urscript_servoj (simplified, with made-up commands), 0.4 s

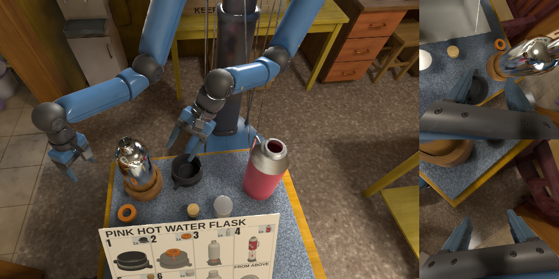R joints 45 27 77 2 -99 72, 466 -590 112, 9 -5 -99, 89 -45 10, 70. L joints -48 26 88 5 -77 -160, 486 -268 202, 34 -50 -80, -54 -80 28, 63. Torso joints 711. Base. Camera 873 -241 797, -57 8 -82, 11 99 2
right: servoj([0.7817, 0.4777, 1.3496, 0.0284, -1.7300, 1.2595])
right: rq_move(65)
left: servoj([-0.8426, 0.4516, 1.5378, 0.0857, -1.3446, -2.7983])
left: rq_move(83)
set_torso([0.711])
set_base([0.000, 0.000, 0.0000])

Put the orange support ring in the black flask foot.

right: servoj([0.7829, 0.4811, 1.3438, 0.0318, -1.7305, 0.4305])
left: servoj([-0.8168, 0.6684, 1.3734, 0.3352, -1.4290, -2.7153])
set_base([0.000, 0.000, 0.0002])
